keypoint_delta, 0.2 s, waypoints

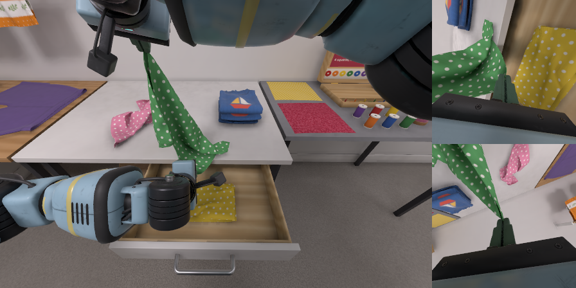R -146 74 380, -22 55 81, -97 -21 -12, 2. L -68 397 305, 5 64 77, 3 77 -64, 2. Base. Head 0 42. Camera 1200, 0 67 74, 100 0 0

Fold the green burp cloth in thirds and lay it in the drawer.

R500500499495499499503501501 L499500499501498502501505496 B500500500
